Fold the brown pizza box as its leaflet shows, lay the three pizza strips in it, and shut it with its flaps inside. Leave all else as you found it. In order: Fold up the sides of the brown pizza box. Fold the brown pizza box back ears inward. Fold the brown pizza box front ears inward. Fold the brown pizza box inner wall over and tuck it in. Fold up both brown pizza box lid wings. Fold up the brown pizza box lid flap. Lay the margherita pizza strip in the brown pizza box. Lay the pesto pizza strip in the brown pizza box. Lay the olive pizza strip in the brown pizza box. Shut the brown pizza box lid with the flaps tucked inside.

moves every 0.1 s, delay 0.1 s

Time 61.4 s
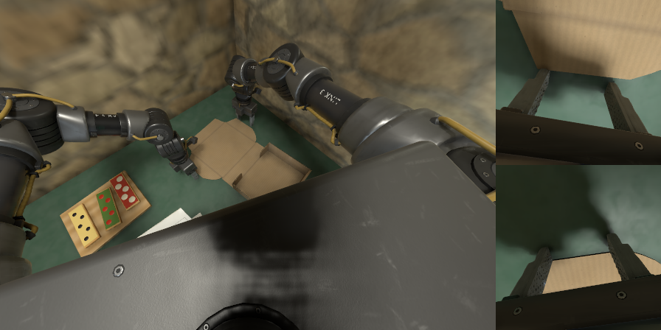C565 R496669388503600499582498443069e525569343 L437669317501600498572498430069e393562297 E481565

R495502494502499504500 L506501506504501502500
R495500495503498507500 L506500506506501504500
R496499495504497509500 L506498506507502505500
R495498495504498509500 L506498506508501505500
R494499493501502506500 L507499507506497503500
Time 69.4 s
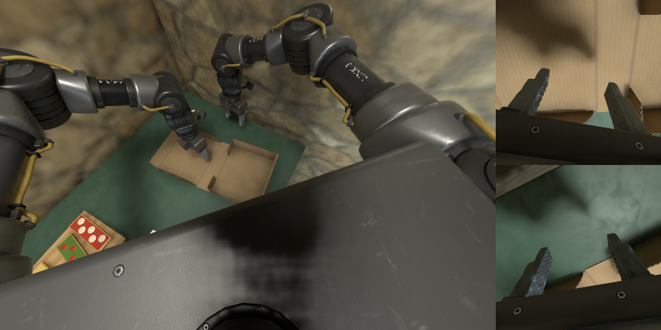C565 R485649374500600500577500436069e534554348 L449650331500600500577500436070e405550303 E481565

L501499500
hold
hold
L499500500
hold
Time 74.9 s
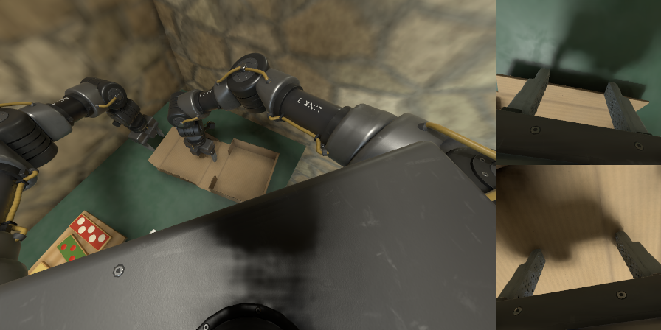C565 R451668337500600500593500463089e504568331 L397659351499600508535493594070e384567291 E481565

L524502494494502498500
L524507493496501498500
L525510493
L525514492
L523520493
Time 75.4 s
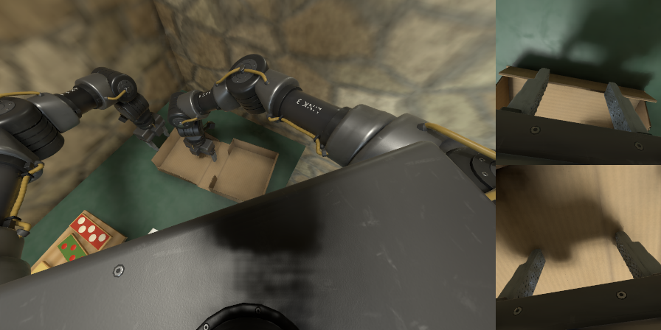C565 R451668338500600501593500463089e502568331 L406655348498600501538500592070e388565296 E481565

L519526494
L515531496
L509534498
L498529502
R496504504500500500500 L497501504499500499500
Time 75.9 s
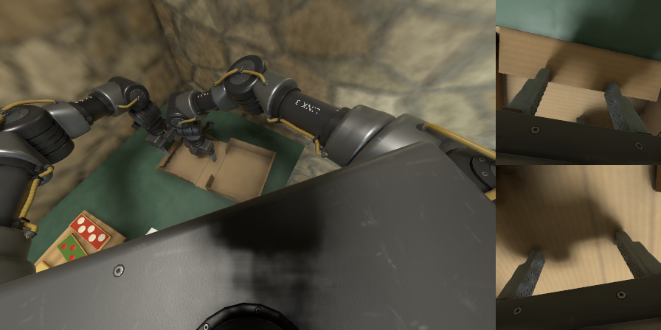C565 R450668337500600500593500463090e501568330 L415662344501600500538500592070e389569295 E481565

R501503502 L498487503500500500500
hold
hold
hold
hold
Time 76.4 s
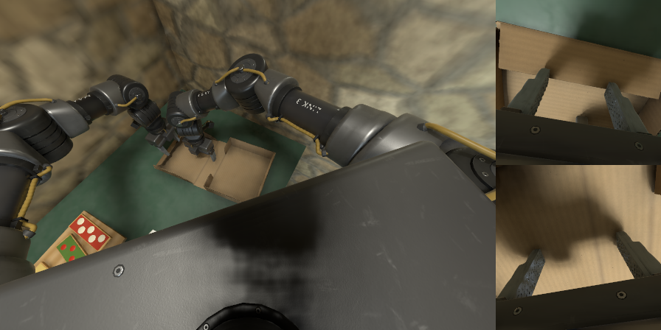C565 R450668337500600500593500463090e502568330 L415659344501600500538500592070e390568294 E481565

R501502500
R501501500
R501500500
R502497499
R505492498 L500502501
R509487496
R513483495 L500502500
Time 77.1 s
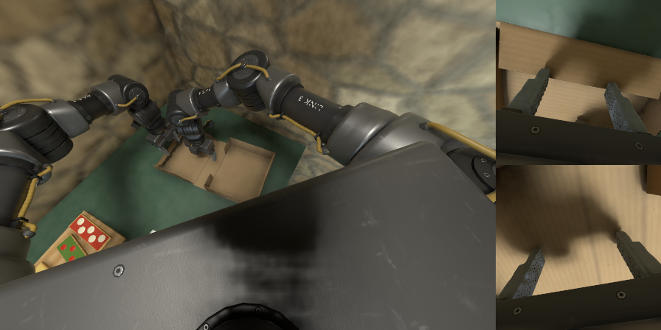C565 R452665336501600500593499463090e504567331 L416660344501600500538500592070e390568294 E481565

R514477495 L499504500
R515474494 L498507500
R512473495 L498509500
R509473496 L498510499
R505477497 L498510499
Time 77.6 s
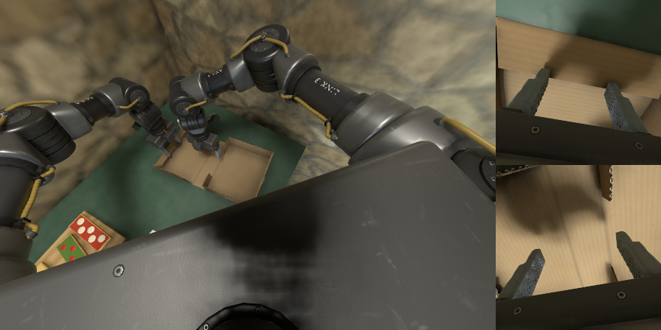C565 R459652333500600501593500463090e512558338 L415662344501600500538500592070e391569294 E481565

R503483499 L498509500500500501500
R501491499 L498506500
L499503500
hold
hold
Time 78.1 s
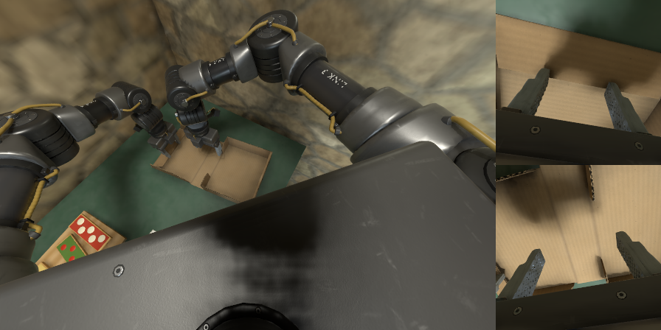C565 R460646333501600500593499463090e514553340 L415664344500600500538500592070e391571294 E481565

R500501500 L498495500
L497489501
R500500501500500501500 L494485503
L491484504
R501500500 L486483506
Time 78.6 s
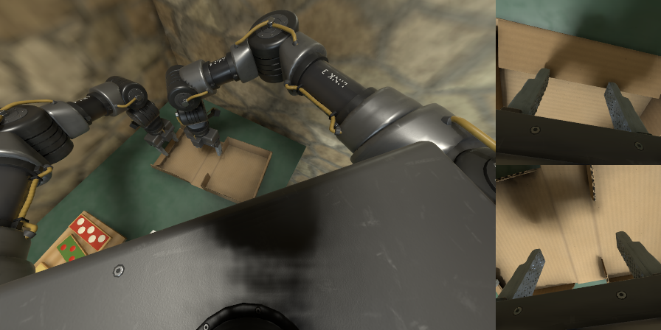C565 R460646333500600500593500463090e515553340 L413660345500600500538500592070e390569294 E481565

L484481507e495482500
L485476507e496474502
L489474505e497471503
L494482502e498480502
L498494500
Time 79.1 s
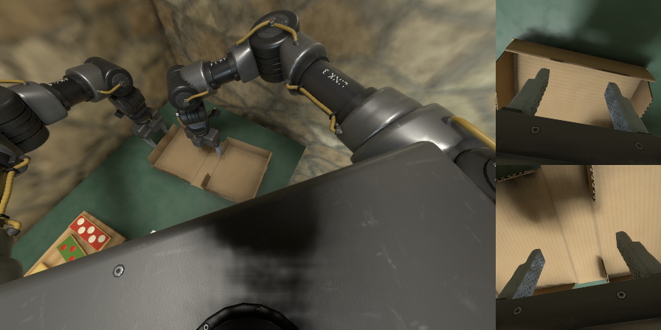C565 R460647333500600500593500463090e515553340 L406648348500600500538500592070e388558294 E481565

L499500500
hold
hold
B499500496
B495500484
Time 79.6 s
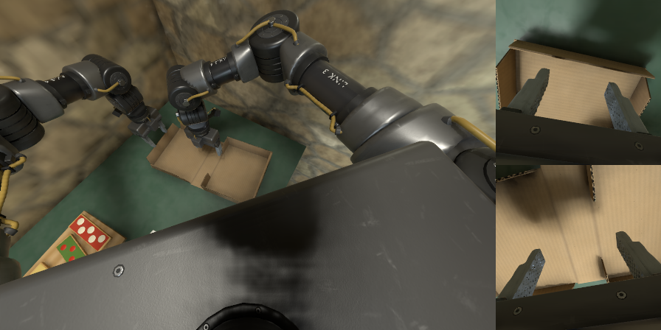C565 R460647333500600500593500463090e515553340 L405648347500600500538500592070e388556294 E481565

B490500466
L503498500 B485501451
R504499500 B482501442
L503498500 B481501440
B482501443
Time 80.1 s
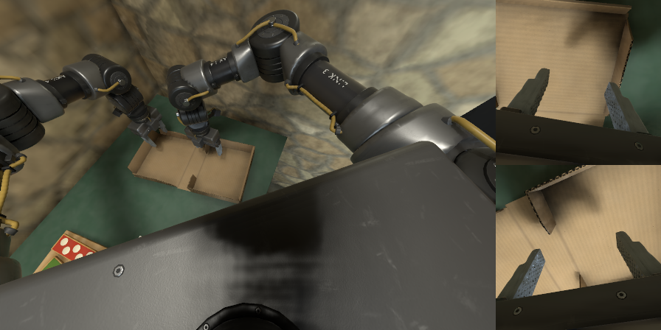C565 R460647333500600500593500463090e512553341 L406648348500600499538500592070e385556293 E481565

B485501453
B490500468
R498501500 B496500485
R497501500 L498501499
hold
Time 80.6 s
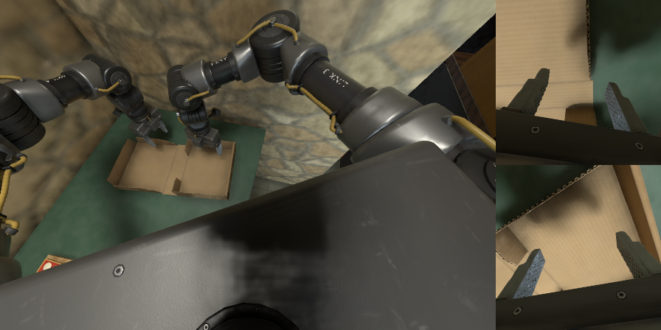C565 R460647333500600500593500463090e515554341 L405647348500600500538500592070e387556295 E481565

hold
hold
L501499500
hold
R500500500
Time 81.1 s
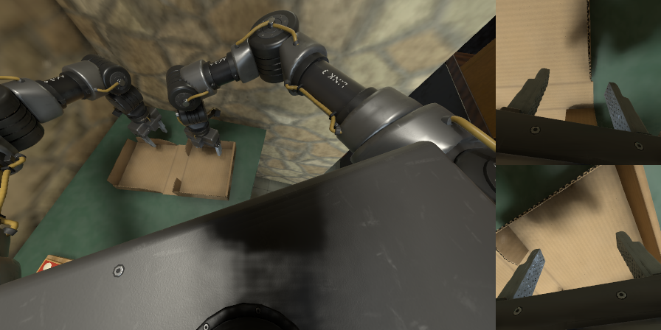C565 R460647333500600500593500463090e515554340 L405648348500600500538500592070e387556295 E481565

hold
hold
hold
E507499
E529494
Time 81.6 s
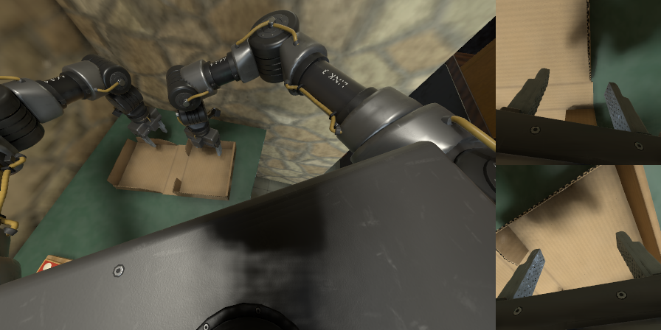C565 R460647333500600500593500463090e515554340 L406648348500600500538500592070e387556295 E481565

E561487
E592481
E608477
E605478
E583482
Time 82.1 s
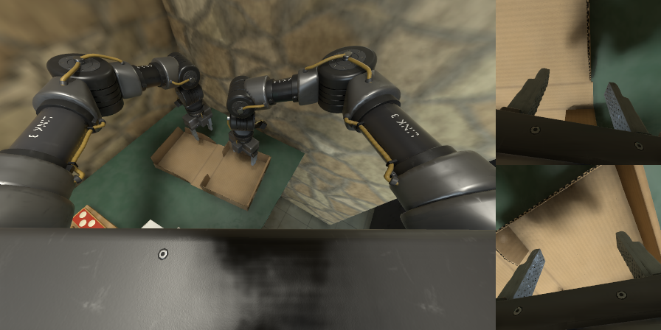C560 R503648339500600500571500430090e556555324 L458649374500600499571500570070e421558332 E504560

E550490
hold
hold
hold
hold
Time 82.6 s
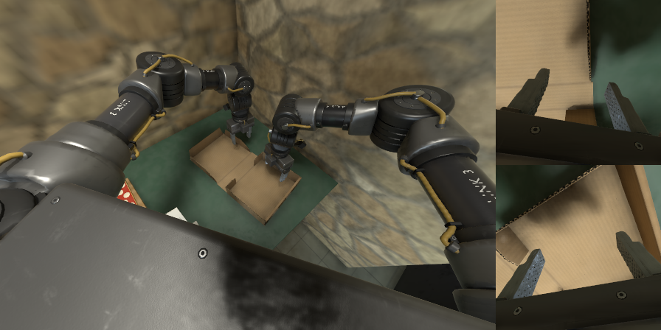C558 R528649335500600500553500415090e577556308 L492650379500600499585500552070e447559346 E517557

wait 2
R504499504501499502503 L480499490500499500500e474492501
R508497508503498503494 L459499479e449488501
R511496511505498504500 L445499472500498500500
R511496512505497505486 L443499469500498500500
R515495515506497506500 L442499469500498500500
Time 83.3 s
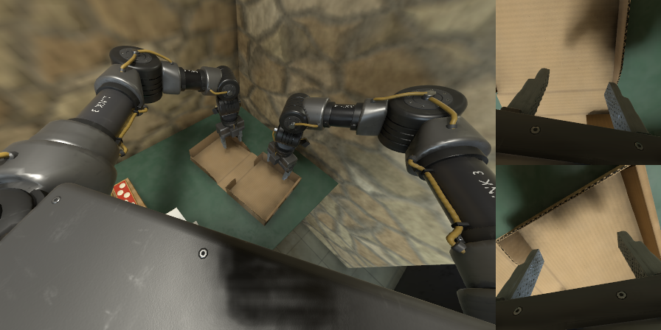C558 R531649338496600504555505416089e582556307 L479650372500600500585500553070e430556346 E517557

R518495517507496507496 L443499470499498500503
R519495518507496507500 L442499470499498500500
R519495517507496507494 L442499469499498500500
R519494515508496508500 L443499469499498500496
R521495510509496508495 L442499470500498500495
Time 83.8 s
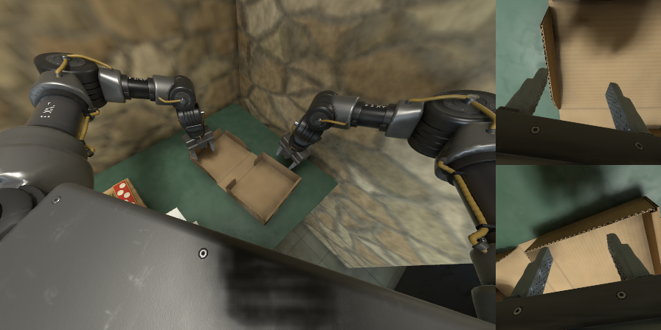C558 R540646346484598515559521422069e597556303 L448650356500600500582500557073e397555337 E517557

R522497501508496508500 L444499470500498500500e449494464
R522499493508496507495 L444499470500498500500e451495459
R521500488508496507500 L444499470499498500500
R520500486508496506495 L442499470499497501500
R519501486508496506500 L442499470
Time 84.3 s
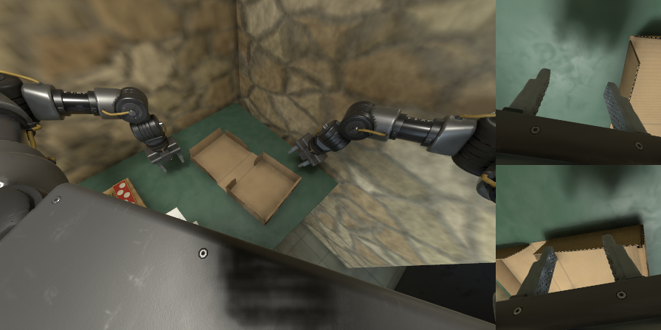C558 R551645346469591527560541431059e617559292 L418649340501600500580499560068e369553316 E517557

R520500487508497506496 L443499470500498500500
R520501486508497507500 L443499470500498500500
R519500487508497506496e529507468 L443499470500498500503
R517500488507497505500e523506472 L443501470500498500500
R515500491506497505500e519506475 L447505471500497501500
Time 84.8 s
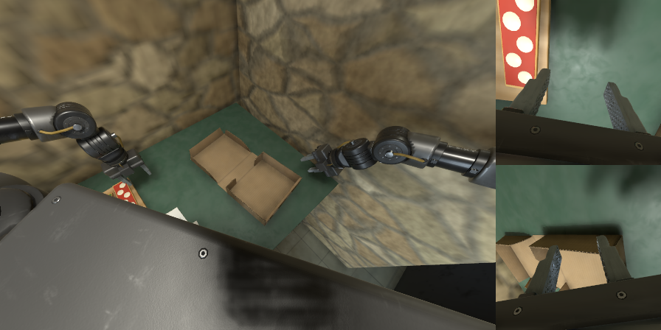C558 R561645339458583538559556442046e635564276 L388649324501600500578500563068e350553285 E517557

R512501492505498504500 L462514477500498501496
R509500494504499503500 L479521485
R505500497 L491516493500499500500
R502501500501500500503
R500501500500500500500
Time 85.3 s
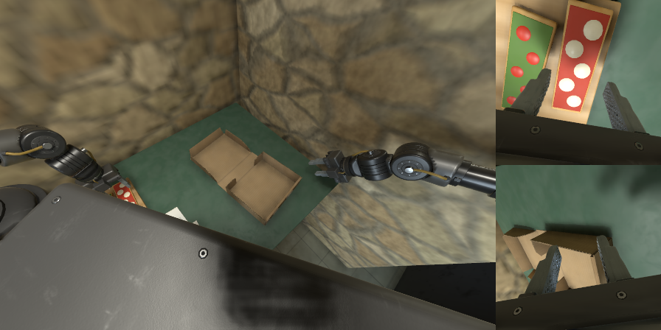C558 R567644336452577543557564449046e642566267 L370655314500600500576500565066e346553269 E517557

hold
R500499500500500500496 L500500500
hold
hold
R500500500500500500506
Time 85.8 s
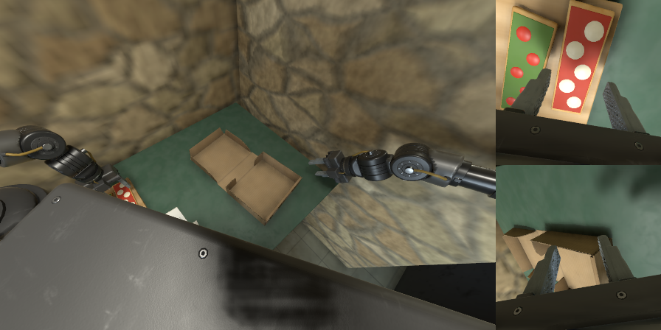C558 R567644336452577543557564449048e642566266 L370655314500600500576500565066e346553269 E517557

hold
hold
L501512499500501500500
L502524498
L501526498
L500521500
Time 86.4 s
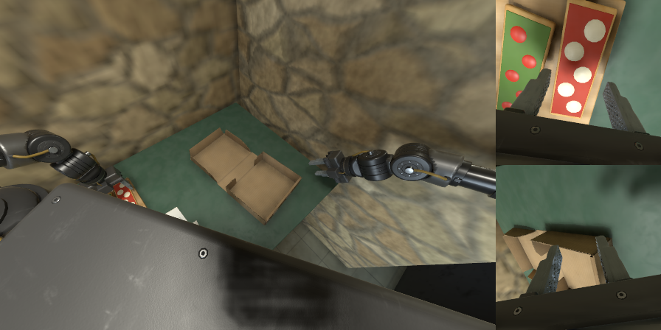C557 R567644336452577543557564449044e642566267 L371660313500600500576500565066e347553272 E517557

L500513500
L500506499
L500502499
hold
hold
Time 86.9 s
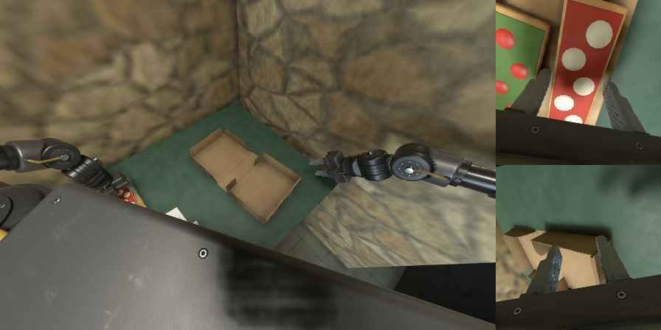C558 R567644336452577543557564449044e642566266 L371667313500600500576500565066e348554276 E517557

L500500500500501500484
hold
L500500500
hold
hold
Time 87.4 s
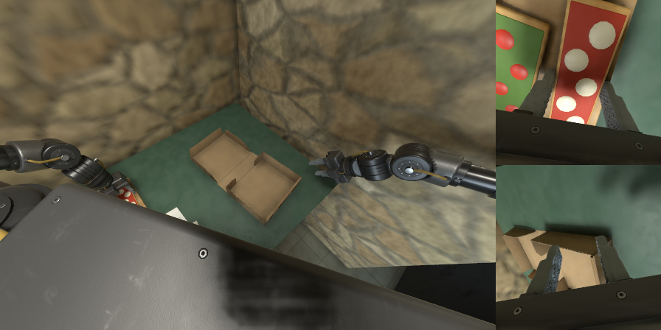C558 R567644336452577543557564449044e642566266 L371667313500600500577500564055e348554276 E517557

hold
L500500500500500500494
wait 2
L500480500
L503461500
L514452501500499500500
L528457503
L547473507499499501500
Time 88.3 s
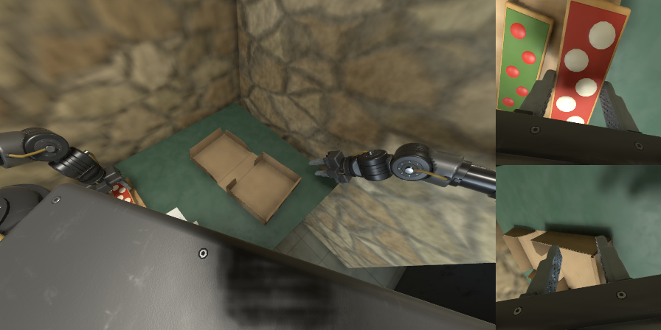C557 R567644336452577543557564449044e642566266 L373654313501600500576499564055e346552269 E517557

L561491510499498500500
L568499512
L569500511500499500500
L569500509500498500500e538505573
L569499509
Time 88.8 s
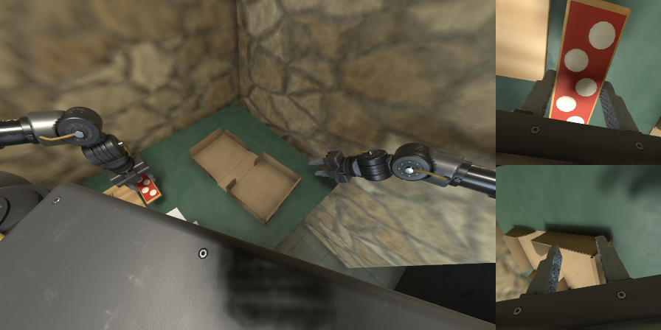C558 R567644336452577543557564449044e642566266 L404647318500600500575500566055e354554293 E517557

L569499510500498500500
L569500509e563502565
L568500510500498499500e570495558
L568499510500498499500e572494550
L567499509500498500500e574494541
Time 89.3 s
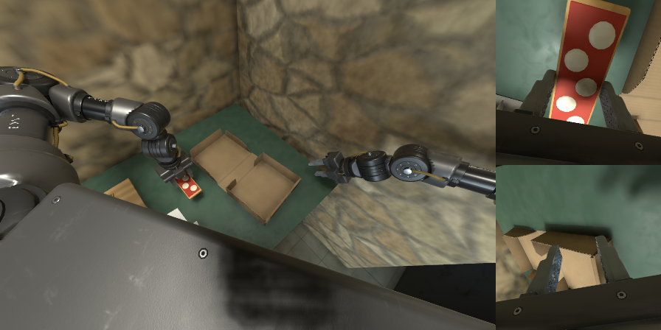C558 R567645336452577543557564449044e642566266 L440648323500600500573500569055e385556330 E517557

L569498509e578492533
L569499510500498500500e574493525
R500501499 L569500510e571496517
L568500510500498499500
L567499509
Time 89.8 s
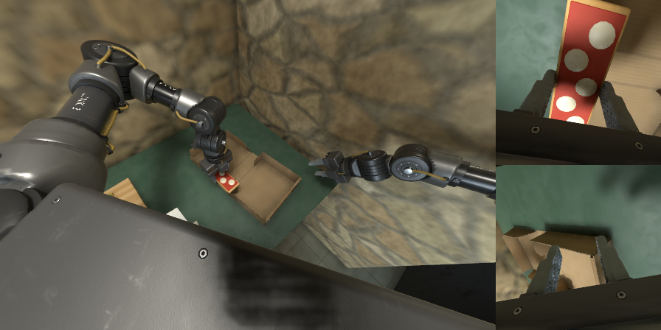C558 R567645336452577543557564449044e642566266 L476648329499600500570501571055e425552346 E517557

L568499509500498499500
L568499509
L568500510501498500500e564501491
L564501510501498500500e559500487
L552506511e548505487
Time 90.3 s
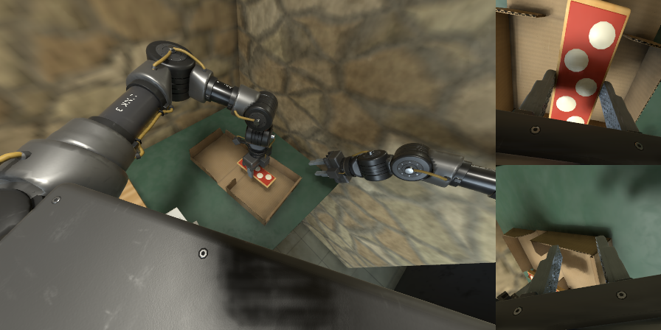C558 R567644336452577543557564449044e642566266 L512647334500600499568501574055e458553345 E517557

L536511512e534509489
L516509509e516507494
L504502505
hold
hold
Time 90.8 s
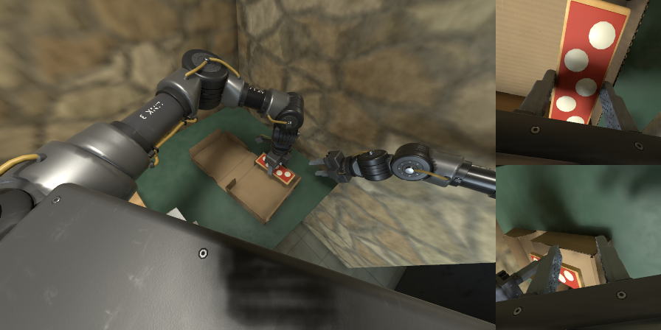C558 R567645336452577543557564449044e641566266 L529651338500600500567500574055e474556340 E517557

L500499500500499500500
hold
L500508500
L499523499
L499534499
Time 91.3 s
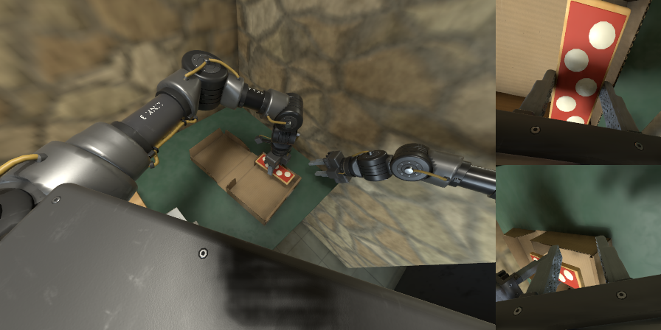C558 R567645336452577543557564449044e642566266 L528652339500600500566500575055e474557340 E517557

L499535500
L500529500
L500522499
L500514500
L500507500
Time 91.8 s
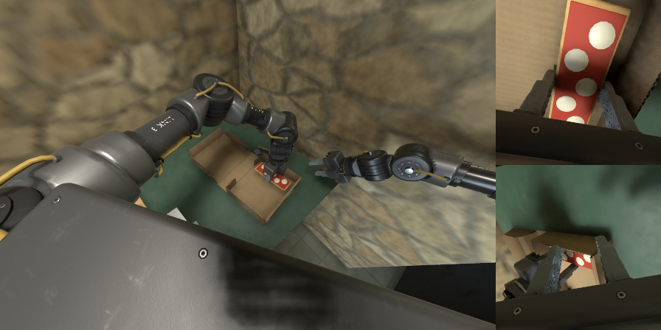C558 R567645335452577543557564449044e642566266 L528668338500600500566500575055e476568338 E517557

L500503500500500500514
L499500500500500500506
hold
hold
hold
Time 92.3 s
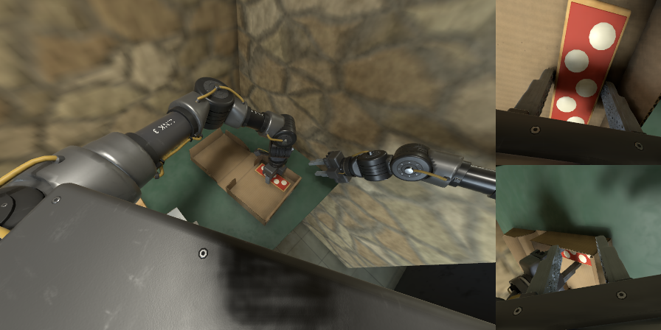C558 R567645336452577543557564449044e642566266 L528670338500600500566500575061e476570338 E517557

hold
L500481500
L499461500e494471508
L493449500e488462511
L482450499500501500504e478463512
L463466498500502500500
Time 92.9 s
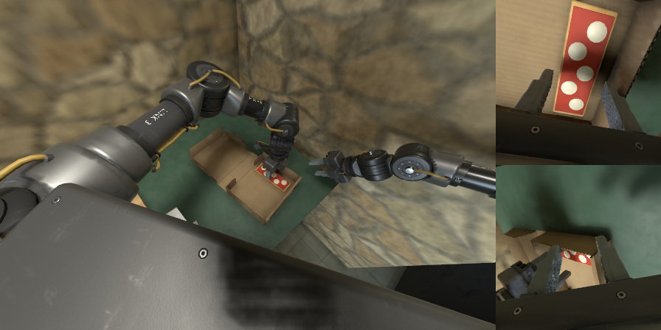C558 R567644336452577543557564449044e642566266 L527656338500600500566500575061e473559341 E517557

L444486498499503500500
L432498497499503500500
L432500497500503500500
Re500500500 L432500496500503501500e438495504
L433499496499503501500e436495499
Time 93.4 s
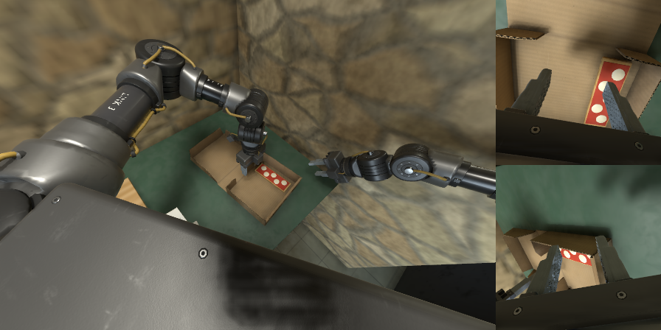C558 R567645335452577543557564449044e642566266 L500648337501600501570499572065e446553347 E517557

Re500500500 L433499496499503501500e435495494
L433500497500503500500e435497489
L433500496500503500500e433496484
L434499494499503500504
L436500487499504501500
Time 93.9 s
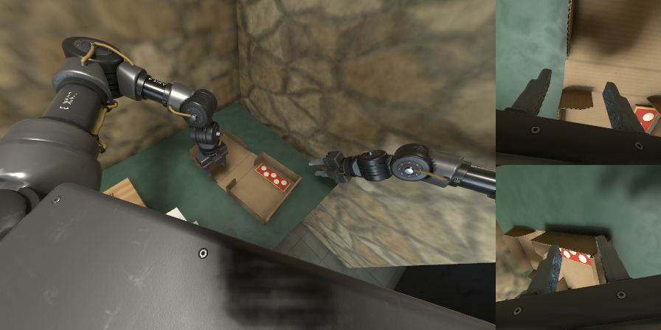C558 R567645335452577543557564449044e642566266 L464647335501600501574499568065e410550342 E517557

L437500480500504501500
L438500477500503500500
L439501476500502500500
L437502476500503501500
L438501476500503501500
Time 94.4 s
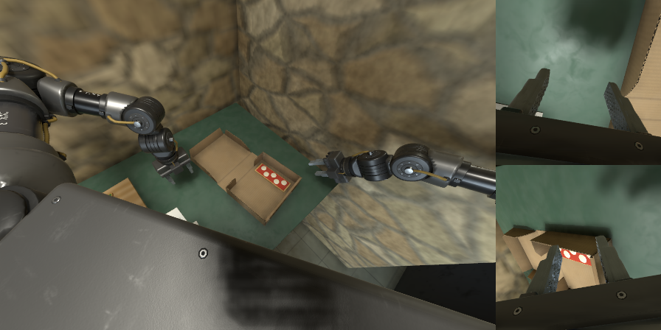C558 R567645336452577543557564449044e642566266 L431647325501600500578499563069e376551323 E517557

L439501476500503500500
L439501476500503500504
L438501476500503501500
L439501475500503500500
L438501476500503500500
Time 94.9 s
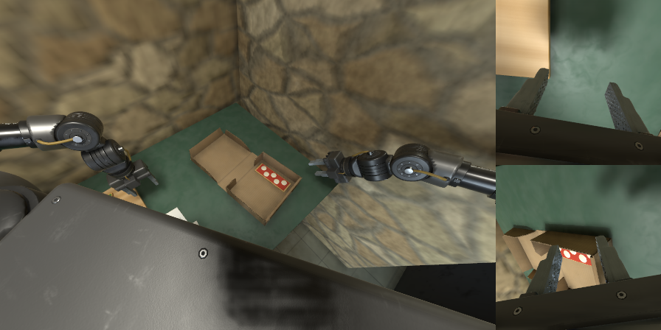C558 R567645336452577543557564449044e642566266 L398648313500600500581500558073e351553285 E517557

L439501476500503501500
L440502476500503501500
L443505477500503500500
L457515481500503501503
L476522486500503501500
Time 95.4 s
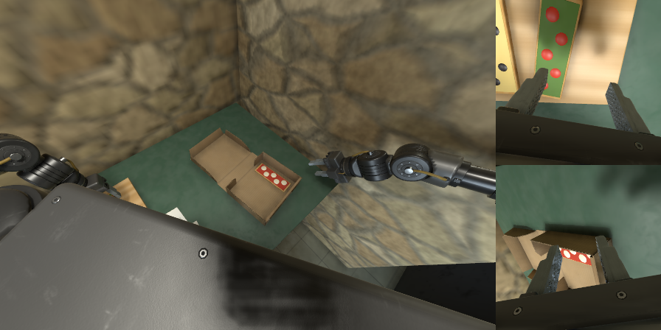C558 R567645336452577543557564449044e642566266 L366649300501600500584499554073e345553250 E517557

L491516493e500504494
L497506498500500500496
hold
hold
hold
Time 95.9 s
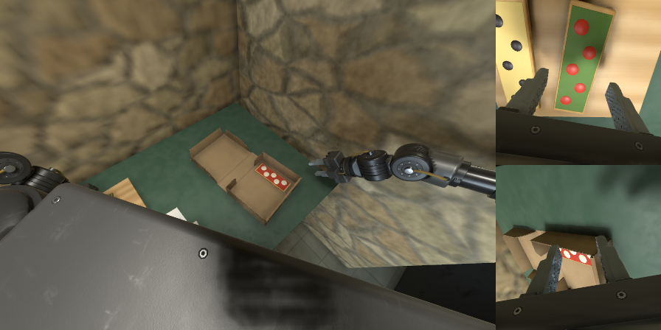C558 R567645336452577543557564449044e642566266 L359656296501600500585500552072e345554246 E517557

hold
L501513500
L501524499
L500526499500499500500
L500520500e500507507
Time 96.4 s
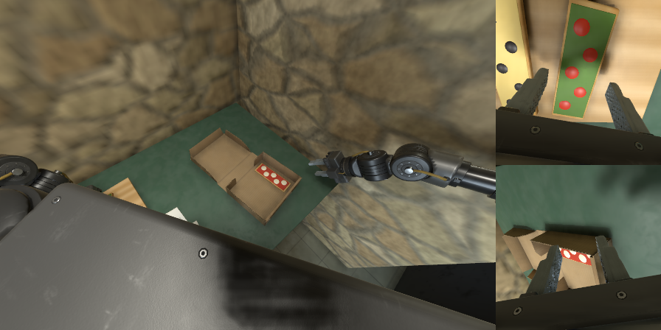C558 R567645336452577543557564449044e642566266 L360661296500600500585500552072e345555249 E517557

L501513500
L501506500
L500502499
hold
hold
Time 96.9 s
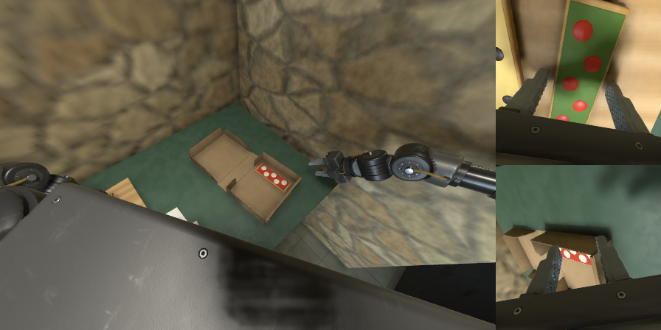C558 R567645336452577543557564449044e642566266 L360667296500600500585500553072e345557252 E517557

L500500500500500500478
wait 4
L500500500
L500500500500500500494
hold
hold
L500482500
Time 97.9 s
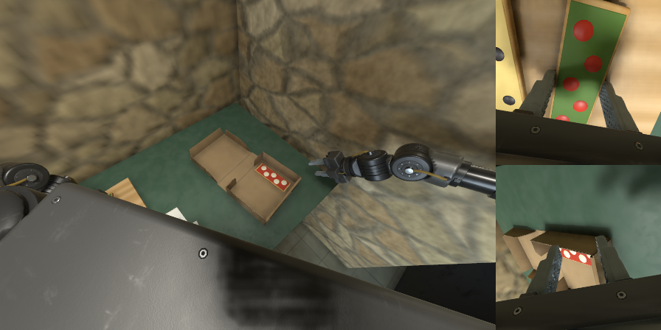C558 R567645336452577543557564449044e642566266 L360667296500600500585500553055e345557252 E517557

L502463501
L511453503e500490486
L523455508500499501500e500494500
L540472516500498501500
L554490523499497500500
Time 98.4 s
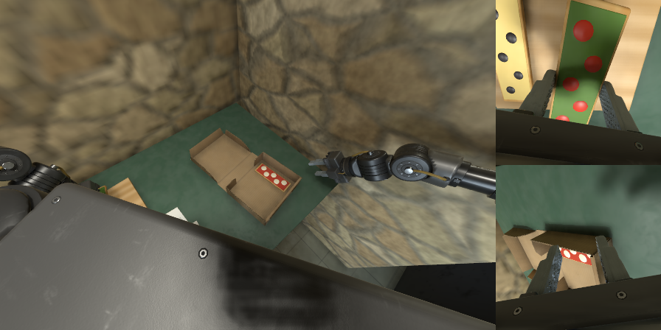C557 R567645336452577543557564449044e642566267 L364650298500600501584500554055e345553247 E517557

L561498526499497499500
L562500526499497499500
L561499524500497500500
L562499524500497500500
L562499524500497499500e536501578
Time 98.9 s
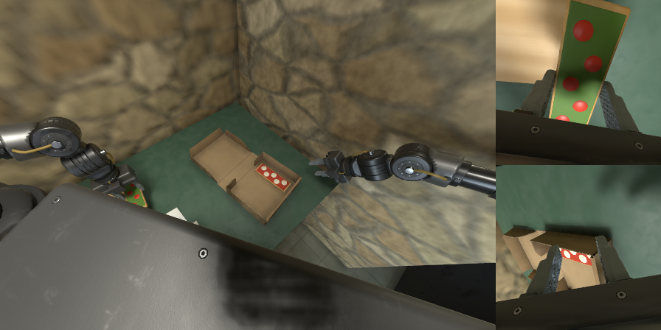C558 R567644335452577543557564449044e642566266 L395647310500600500581500558055e349553280 E517557

L562499525500497499500
L561499525500497500500
L561499524500496500500
L562499525500496500500e557500557
L561499524500497500500e559498549
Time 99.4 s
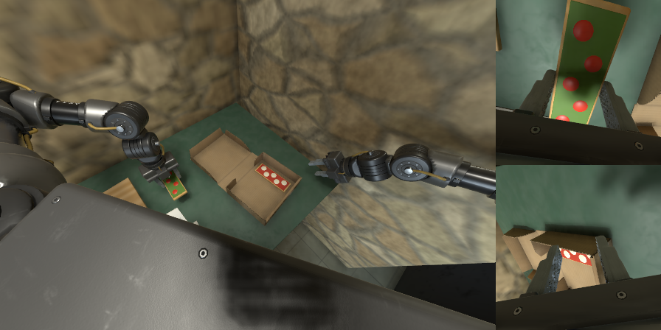C558 R567645335452577543557564449044e642566266 L427647323500600500578500563055e373554319 E517557

L561499523500497499500e561499540
L563499519501497499500e562498535
R500500500 L564499507500497500500e567494531
L564500495500497500500e572492526
L564499489501497500500
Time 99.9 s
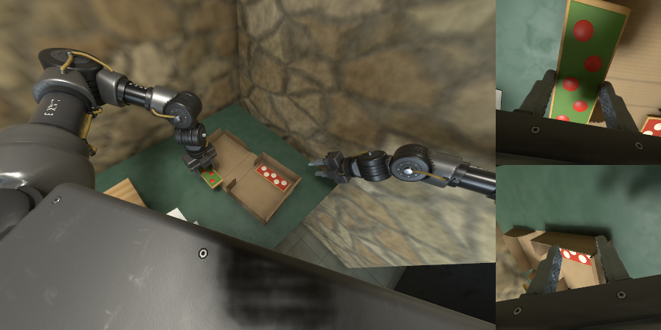C558 R567645335452577543557564449044e642566266 L460648333500600499574501568055e407553341 E517557

L563500486500497500500
L564499487500497499500
L563500487500497499500
L564500486500497500500e569498496
L562501488500497500500e568490492
